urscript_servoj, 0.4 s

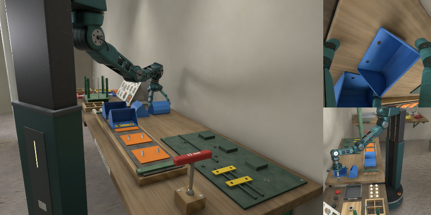R joints 0 55 46 17 -91 123, 638 -13 901, -18 -29 -94, -49 -80 34, 148, tips 0 -84 153, 74 43 152, -74 43 152. Torso joints 655. Base. Camera -544 -682 1242, 85 45 -26, 48 -88 4
servoj([0.0037, 0.9670, 0.8051, 0.2957, -1.5850, 2.1459])
rq_move(0)
set_thumb([0.000, -0.084, 0.153])
set_index([0.074, 0.043, 0.152])
set_middle([-0.074, 0.043, 0.152])
set_torso([0.655])
set_base([0.000, 0.000, 0.0000])

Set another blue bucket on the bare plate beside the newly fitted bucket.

servoj([0.0039, 0.9670, 0.8042, 0.2962, -1.5838, 2.1449])
rq_move(9)
set_thumb([0.000, -0.075, 0.154])
set_index([0.071, 0.041, 0.153])
set_middle([-0.071, 0.041, 0.153])
set_base([0.000, 0.000, -0.0002])
